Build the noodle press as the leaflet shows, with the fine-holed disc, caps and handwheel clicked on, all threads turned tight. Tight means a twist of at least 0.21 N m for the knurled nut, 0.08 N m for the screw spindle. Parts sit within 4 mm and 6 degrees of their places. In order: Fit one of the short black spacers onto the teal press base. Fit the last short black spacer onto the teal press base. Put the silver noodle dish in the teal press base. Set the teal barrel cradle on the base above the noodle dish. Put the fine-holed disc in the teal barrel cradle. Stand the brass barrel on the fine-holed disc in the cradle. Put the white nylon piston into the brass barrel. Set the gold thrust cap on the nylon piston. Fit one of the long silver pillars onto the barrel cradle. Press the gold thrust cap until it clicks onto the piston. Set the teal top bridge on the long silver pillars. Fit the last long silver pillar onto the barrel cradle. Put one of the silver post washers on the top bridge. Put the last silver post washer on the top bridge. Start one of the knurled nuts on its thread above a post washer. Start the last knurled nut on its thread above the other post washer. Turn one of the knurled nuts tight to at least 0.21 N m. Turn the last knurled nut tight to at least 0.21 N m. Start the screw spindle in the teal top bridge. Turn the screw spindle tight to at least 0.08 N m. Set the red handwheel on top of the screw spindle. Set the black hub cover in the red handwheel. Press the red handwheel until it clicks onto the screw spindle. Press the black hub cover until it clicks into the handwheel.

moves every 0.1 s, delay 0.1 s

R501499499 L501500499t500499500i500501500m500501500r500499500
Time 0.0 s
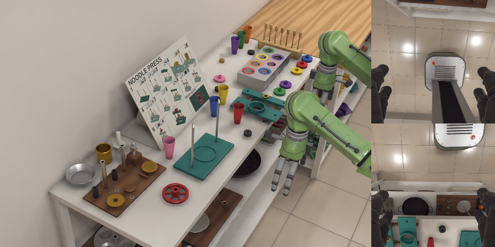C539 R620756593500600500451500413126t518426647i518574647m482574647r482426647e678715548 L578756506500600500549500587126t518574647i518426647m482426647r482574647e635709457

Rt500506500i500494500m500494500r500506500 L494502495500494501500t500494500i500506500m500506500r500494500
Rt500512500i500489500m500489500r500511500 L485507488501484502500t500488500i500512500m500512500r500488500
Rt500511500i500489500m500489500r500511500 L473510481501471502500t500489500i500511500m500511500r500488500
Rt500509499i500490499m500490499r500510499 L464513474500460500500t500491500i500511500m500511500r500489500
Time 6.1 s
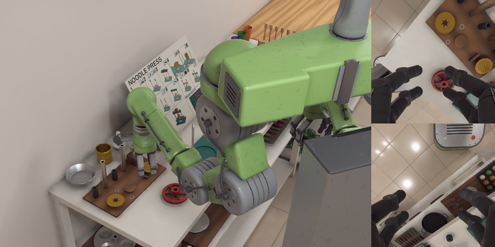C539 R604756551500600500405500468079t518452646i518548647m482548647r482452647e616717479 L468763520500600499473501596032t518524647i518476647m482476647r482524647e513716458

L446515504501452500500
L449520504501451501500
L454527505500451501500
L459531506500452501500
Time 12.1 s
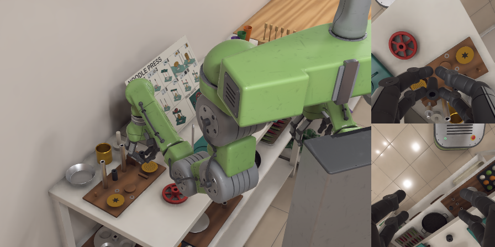C539 R603756551500600500405500468079t518452646i518548647m482548647r482452647e616717479 L470763535499600501406499465002t518510645i518492644m482484646r482515646e507721469

L541472536500497499500
L542472534500497499500
L542471533500497499500
L542471532501497499500
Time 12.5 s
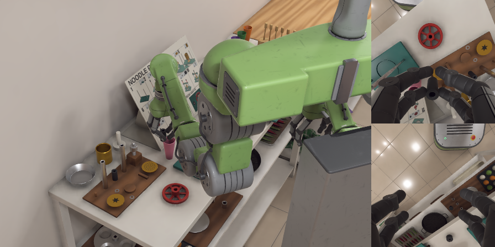C539 R603756551500600500405500468079t518452646i518548647m482548647r482452647e616717478 L487751550500600500408499460002t518510645i518492644m482484646r482515646e510714479

L541472531501497500500
L537476527501497500500
L531481522
L520490514
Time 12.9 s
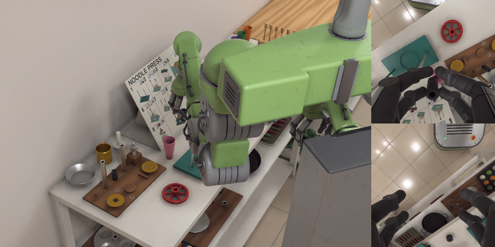C539 R604756551500600500405500468079t518452646i518548647m482548647r482452647e616717478 L503741563499600500410499456002t518510645i518492644m482484646r482515646e515706490

L510498507
hold
hold
L500499498501499500500
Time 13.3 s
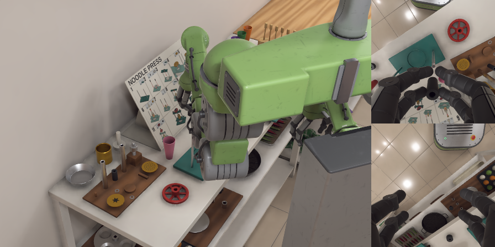C539 R604756551500600500405500468079t518452646i518548647m482548647r482452647e616717478 L507740566500600500410500457002t518510645i518492644m482484646r482515646e517705494

hold
Le500480495
hold
hold
L499500498
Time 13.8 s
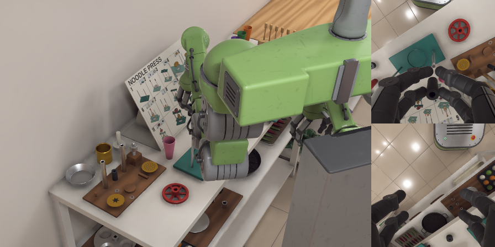C539 R604756551500600500405500468079t518452646i518548647m482548647r482452647e616717478 L507740566499600501410500456002t518510645i518492644m482484646r482515646e517705494

Le499480495
Le500479495
hold
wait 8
L503504491
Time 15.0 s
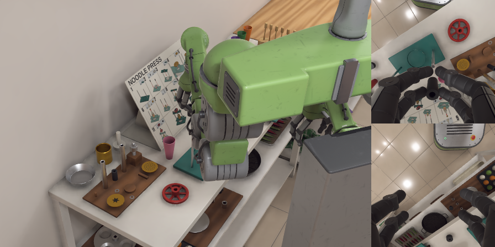C539 R604756551500600500405500468079t518452646i518548647m482548647r482452647e616717478 L507740566500600501410500456002t518510645i518492644m482484646r482515646e517705493

L506509483499500500500
L507510484e503506487
L505509490e502503492
L502509495e501503496
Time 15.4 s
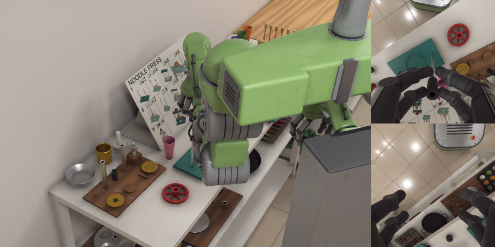C539 R604756551500600500405500468079t518452646i518548647m482548647r482452647e616717478 L509743561499600500410500456002t518510645i518492644m482484646r482515646e518708489

L500510498e500504498
L500510499e500504499
L500510499e500504499
L500506499e500502500
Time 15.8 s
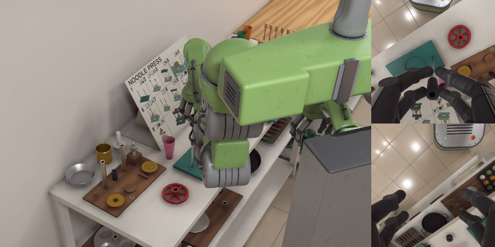C539 R604756551500600500405500468079t518452646i518548647m482548647r482452647e616717478 L510747560500600500410500456002t518510645i518492644m482484646r482515646e518709487

Le500500501
hold
hold
hold
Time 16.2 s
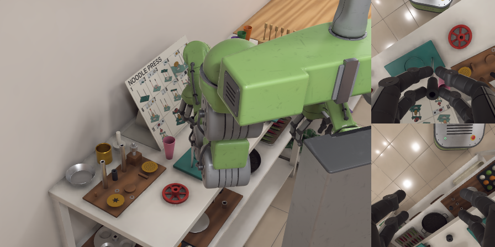C539 R604756551500600500405500468079t518452646i518548647m482548647r482452647e616717478 L510749560499600500410499456002t518510645i518492644m482484646r482515646e518710487

hold
L500509498506500502500
L501519497512500505500
L501524496515500507500
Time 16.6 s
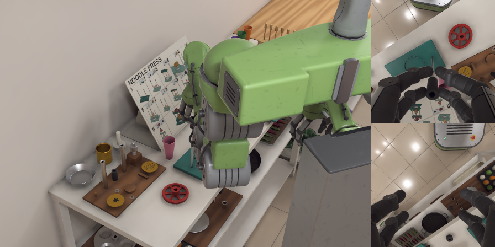C539 R604756551500600500405500468079t518452646i518548647m482548647r482452647e616717478 L509750561499600503410500456002t518510645i518492644m482484646r482515646e518712486

L501524496515500508500
L501525496516500508500
L501526497516500508500
L500528498513500506500
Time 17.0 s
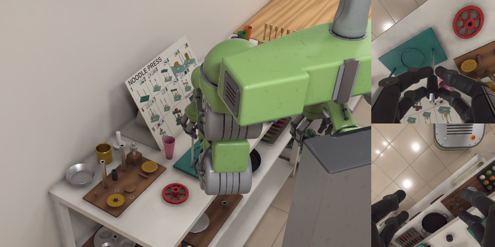C539 R604756551500600500405500468079t518452646i518548647m482548647r482452647e616717478 L510760560488596524410500456002t518510645i518492644m482484646r482515646e522724472

L500529498510500505500
L500530498
L500531499
L500532499501500500500
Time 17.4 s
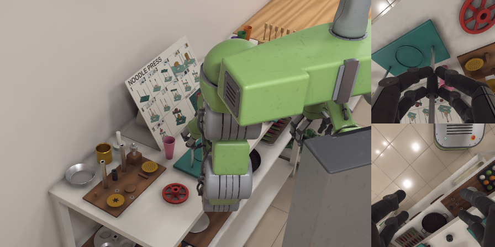C539 R604756551500600500405500468079t518452646i518548647m482548647r482452647e616717478 L510772560481591537410500456002t518510645i518492644m482484646r482515646e523730461

L500533499
L500532499
L500530499
L500527498
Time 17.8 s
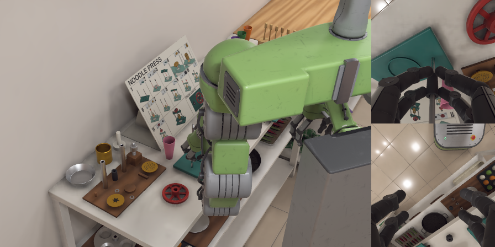C539 R604756551500600500405500468079t518452646i518548647m482548647r482452647e616717478 L510786560481591538410500456002t518510645i518492644m482484646r482515646e523732459

L499522498
L500515499
L500509499
L500504499
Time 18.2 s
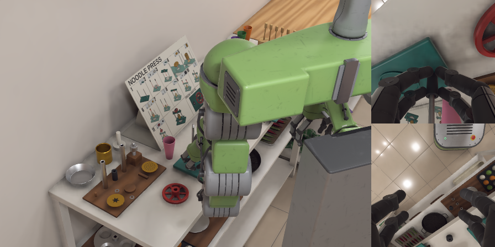C539 R604756551500600500405500468079t518452646i518548647m482548647r482452647e616717478 L510796560481591538410500456002t518510645i518492644m482484646r482515646e523733459

hold
hold
hold
Lt500501500i500499500m500507498r500493497
Lt500506501i500494501m500502499r500499499
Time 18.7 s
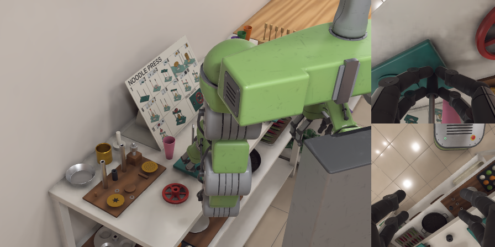C539 R604756551500600500405500468079t518452646i518548647m482548647r482452647e616717478 L510797560481591538410500456002t518510645i518492644m482484646r482515646e523733459

Lt500510502i500488503m500496500r500505500
Lt500510502i500487503m500494501r500507501
Lm500494501r500507501
Lm500497500r500504500
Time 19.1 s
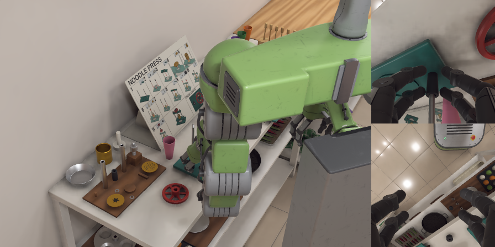C539 R604756551500600500405500468079t518452646i518548647m482548647r482452647e616717478 L510797560481591538410500456023t518520647i518481647m482480647r482520647e523733459

Lt500501500m500499500r500501500
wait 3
R493493508500496500500 L502491494t500502500i500498500m500498500r500502500
R485486518500491500500e495484522 L504481488e500501495
R477478528500484500500 L503470482e501500483
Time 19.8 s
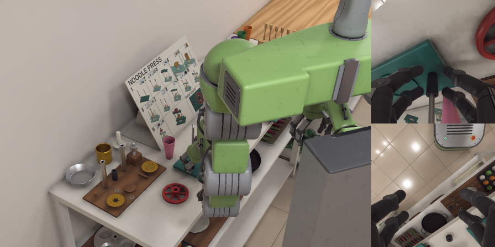C539 R603755552500600500406500466079t518452646i518548647m482548647r482452647e616716480 L510796559481591538410500456029t518522647i518478647m482478647r482522647e523733459

R474474533500479500500 L499463479
R477476529501480500500e489474531 L487459478e500500489
R484483519501485500500 L475458479
R491491509501492501500 L464459480
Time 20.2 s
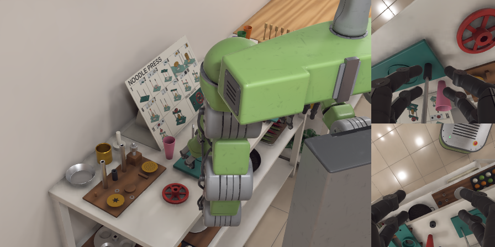C539 R593746565501600499417500444079t518452646i518548647m482548647r482452647e612706494 L509782552481591538410500456031t518524647i518476647m482476647r482524647e523733451

R497496502501497501500 L458461481
L455461484
L454461485
L454461486
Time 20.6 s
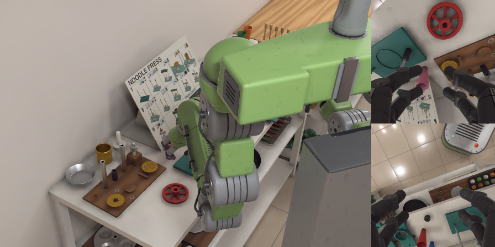C539 R591744567500600500422500437079t518452646i518548647m482548647r482452647e611704496 L493765544482590539410501456032t518524647i518476647m482476647r482524647e522732449

L454462486
L456463487
L460465487
L469473490
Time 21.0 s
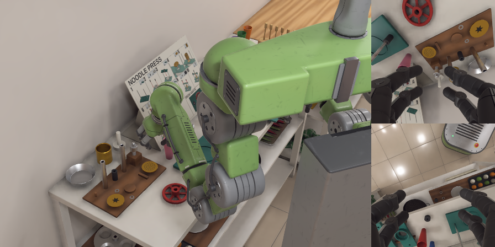C539 R591744567500600500422500438079t518452646i518548647m482548647r482452647e611704496 L474750539482591539410501456032t518524647i518476647m482476647r482524647e517729454

L479481493
L489490496
L497496498
hold
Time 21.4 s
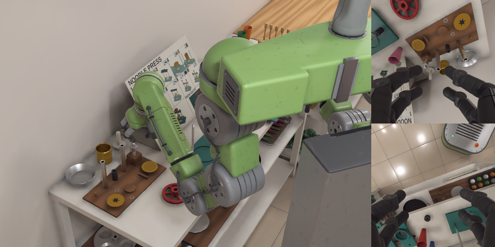C539 R591744567500600500422500438079t518452646i518548647m482548647r482452647e611704496 L464741536482591538410500456032t518524647i518476647m482476647r482524647e512726458

hold
hold
hold
R501499498
hold
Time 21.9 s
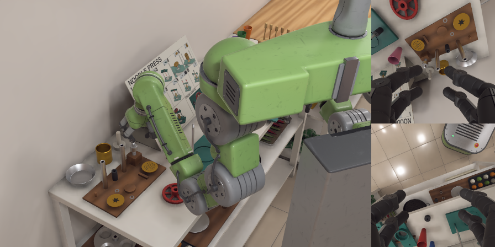C539 R591744567500600500422500438079t518452646i518548647m482548647r482452647e611704496 L464741536481591538410500456032t518524647i518476647m482476647r482524647e512726458

hold
hold
R501500499 L500500499
R501505499e500505501 L500505499e499506501
R500512499e499513501 L501512499e499513501
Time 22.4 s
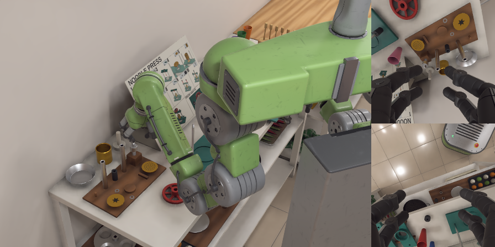C539 R591744567500600500422500438079t518452646i518548647m482548647r482452647e611704496 L464741536481591538410500456032t518524647i518476647m482476647r482524647e512726458

R500520499e499520501 L501519499e500519501
R500524500e500523501 L500524499e500522499
R501526499e500525501 L500526499e501524499
R501524499e500525501 L501525499e500524500
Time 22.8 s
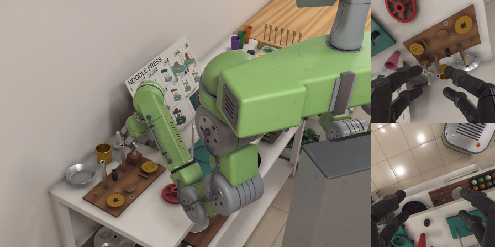C539 R591753567500600500422500437079t518452646i518548647m482548647r482452647e611712496 L464751536481591538410500456032t518524647i518476647m482476647r482524647e513733458

R501523499e500524501 L501523499e500524500
R501522499e500522501 L501522499e499523501
R501523499e500523501 L500522499e499523501
R500523499e500523501 L500522499e499523501
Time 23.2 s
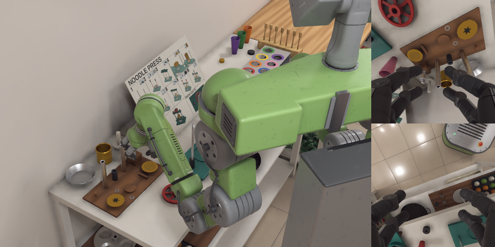C539 R591763567500600500422500438079t518452646i518548647m482548647r482452647e611722496 L464761536481591538410500456032t518524647i518476647m482476647r482524647e513743458

R500522499e499523501 L500522499e499522501
R500521499e500522501 L501522499e500522501
R501521499e500522501 L501521499e500522501
R501520499e500521501 L501519499e499521502
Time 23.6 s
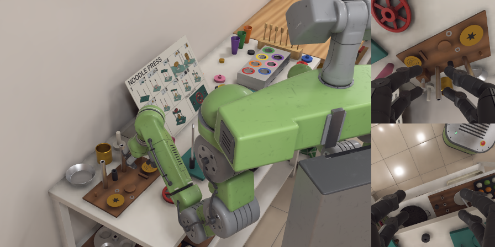C539 R591773567500600500422500438079t518452646i518548647m482548647r482452647e611731496 L464770536481591538410500456032t518524647i518476647m482476647r482524647e513753458

R501515499e499518502 L500515499e498519503
R500508499e499510502 L500508499e498512503
R500502499
hold
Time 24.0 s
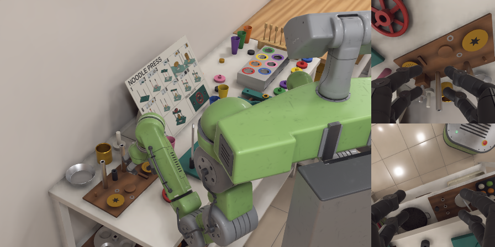C539 R591778567500600500422500438079t518452646i518548647m482548647r482452647e611739496 L464776536481591538410500456032t518524647i518476647m482476647r482524647e512761459

hold
hold
hold
L494491502497509499500
L485482504494518498500
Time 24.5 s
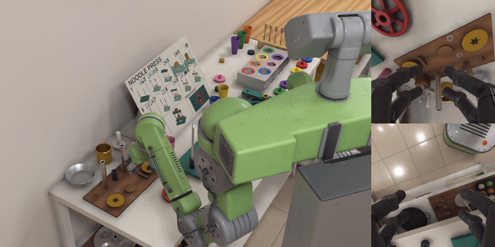C539 R591778567500600500422500438079t518452646i518548647m482548647r482452647e611738496 L464776536481591538410500456032t518524647i518476647m482476647r482524647e512761459

L475473508490527497500
L468468511487533498500
L464469514486536499500
L463477515485535501500
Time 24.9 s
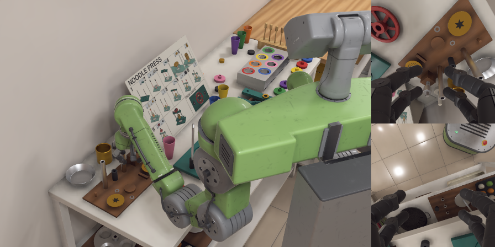C539 R591778567500600500422500438079t518452646i518548647m482548647r482452647e611738496 L455766539497596529401500490032t518524647i518476647m482476647r482524647e499748471

L467491515485534503500
L472504514485532505500
L481513511488526505500
L488516507492518505500
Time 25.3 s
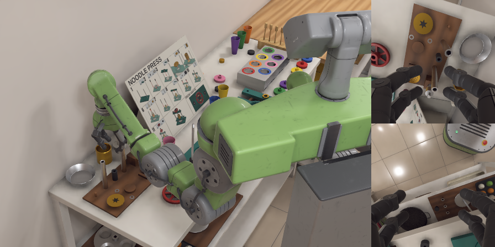C539 R591778567500600500422500438079t518452646i518548647m482548647r482452647e611738496 L441761545504600507407501538032t518524647i518476647m482476647r482524647e486726486

L495512503496510503500
Le502496501
Le503495498
hold
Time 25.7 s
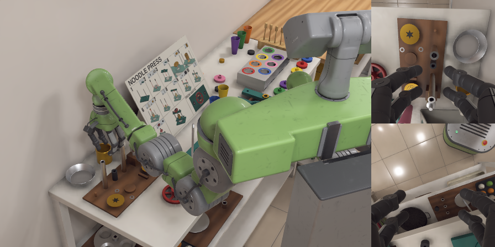C539 R591778567500600500422500438079t518452646i518548647m482548647r482452647e611738496 L437765547501600499415501553032t518524647i518476647m482476647r482524647e484723490

hold
hold
hold
L501500499
L502500499
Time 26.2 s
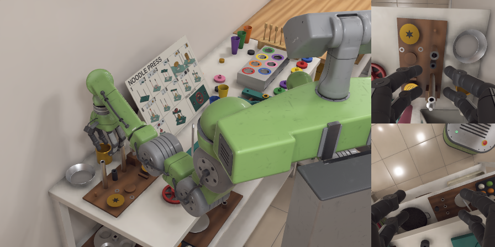C539 R591778567500600500422500438079t518452646i518548647m482548647r482452647e611738496 L437766547500600499415501553032t518524647i518476647m482476647r482524647e485723490

hold
hold
hold
L500511500501502501500
L499523500501503501500
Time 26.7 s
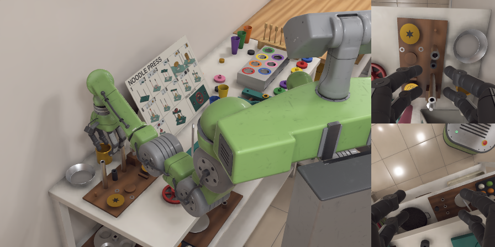C539 R591778567500600500422500438079t518452646i518548647m482548647r482452647e611738496 L438766547500600499415501553032t518524647i518476647m482476647r482524647e485723490

L500531499500502500500
L500532499
L501534499
L501534499
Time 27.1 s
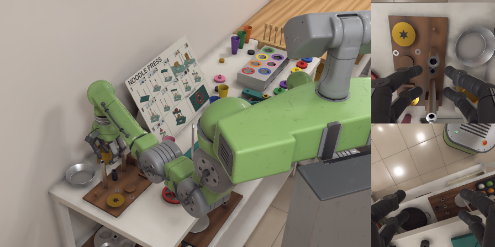C539 R591778567500600500422500438079t518452646i518548647m482548647r482452647e611738496 L437778547500600500417500555032t518524647i518476647m482476647r482524647e485730489

L501533499
L501531499
L501526499
L501518499
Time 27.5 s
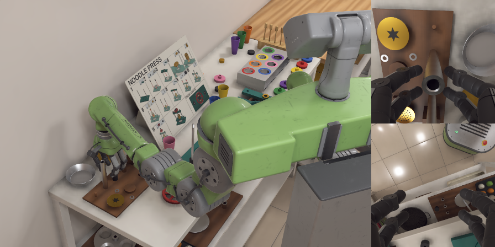C539 R591778567500600500422500438079t518452646i518548647m482548647r482452647e611738496 L437792547500600499417500555032t518524647i518476647m482476647r482524647e486736488

L501508499
L501502499
hold
hold
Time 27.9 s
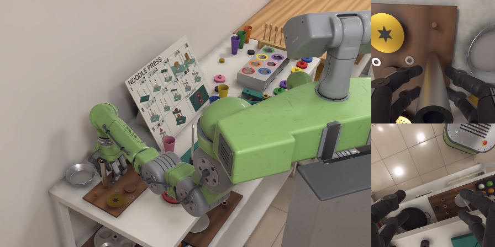C539 R591778567500600500422500438079t518452646i518548647m482548647r482452647e611738496 L437797547500600500417500555032t518524647i518476647m482476647r482524647e486738488

hold
hold
hold
L501498499
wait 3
L500499499t500494500i500507500m500506500r500494500
Lt500488500i500512500m500512500r500488500
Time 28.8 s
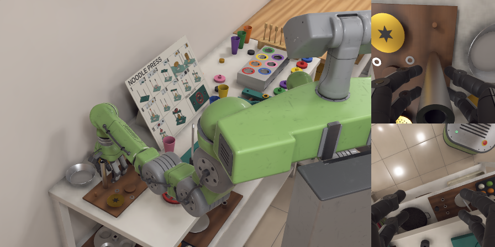C539 R591778567500600500422500438079t518452646i518548647m482548647r482452647e611738496 L437797547500600500417500555032t518524647i518476647m482476647r482524647e486738488

Lt500497499i500505499m500504499r500496499
Lt500494498i500510497m500510497r500490497
Lt500496500i500504500m500501500r500499500
Lt500496500i500505499m500506499r500494499
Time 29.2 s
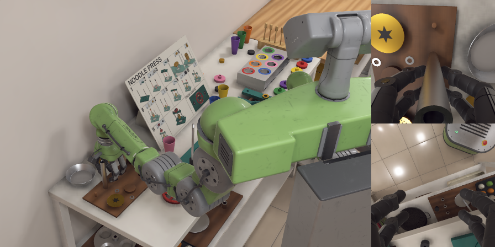C539 R591778567500600500422500438079t518452646i518548647m482548647r482452647e611738496 L437797547500600500417500555015t518516646i518485646m482483646r482517646e486738488

Lt500496499i500506498m500509497r500491497
hold
L501499499
Li500501499
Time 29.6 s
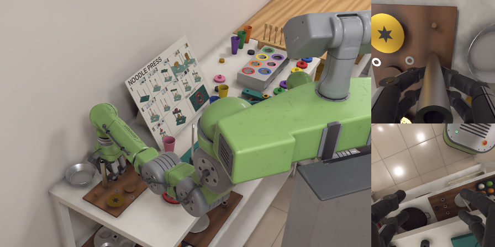C539 R591778567500600500422500438079t518452646i518548647m482548647r482452647e611738496 L437797547500600500417500555002t518510645i518493644m482484646r482516646e486738488

hold
L501494499
L501487499
L501475499
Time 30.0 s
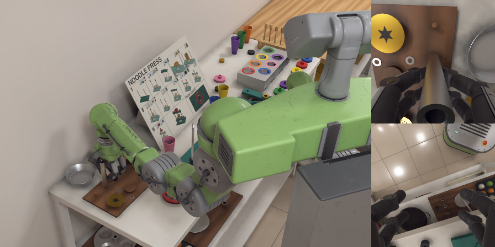C539 R591778567500600500422500438079t518452646i518548647m482548647r482452647e611738496 L437796547500600500417500555000t518510645i518494643m482484646r482516646e486738487

L501464499
L501454499
L501450499
L503453501
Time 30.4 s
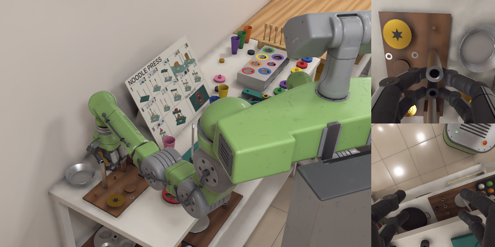C539 R591778567500600500422500438079t518452646i518548647m482548647r482452647e611738496 L437783547500600500417500555000t518509645i518494643m482484646r482516646e486733488

L506460502
L516467508
L528471516500498500500
L540475523500496500500
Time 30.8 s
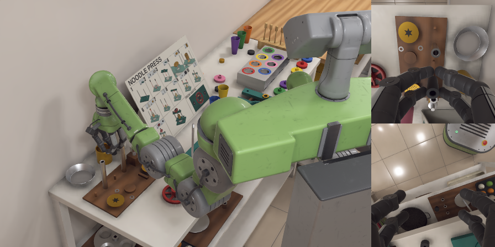C539 R591778567500600500422500438079t518452646i518548647m482548647r482452647e611738496 L440766549500600500417500555000t518509645i518494643m482484646r482516646e486724490

L548478528500495500500
L552483529499494500500
L553486529499493500500
L553487529500490499500
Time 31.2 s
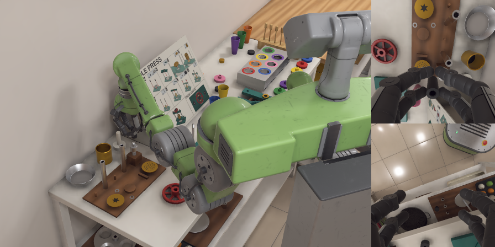C539 R591778567500600500422500438079t518452646i518548647m482548647r482452647e611738496 L459757560499600500413499549000t518509645i518494643m482484646r482516646e494719496

L553488528501486499500
L553488527501482499500
L553487526501478500500
L553486527501481500500
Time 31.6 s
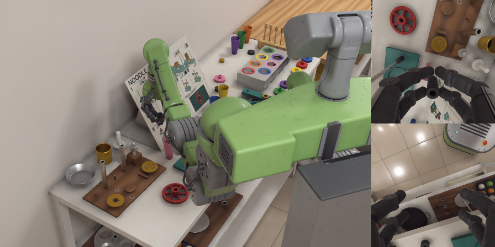C539 R591778567500600500422500438079t518452646i518548647m482548647r482452647e611738496 L481752572500600500405500532000t518509645i518494643m482484646r482516646e503716503

L553485527501486500500
L552484528500491499500
L551484529500494499500
L551484529
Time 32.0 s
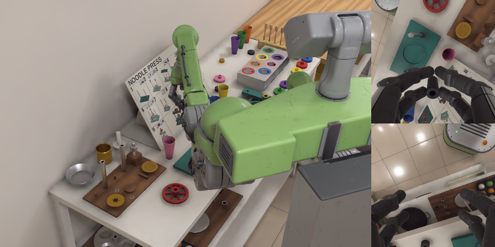C539 R591778567500600500422500438079t518452646i518548647m482548647r482452647e611738496 L503746584499600500400499510000t518509645i518494643m482484646r482516646e513711513

L551484529501499500500
L546486527
L539488523
L526494515
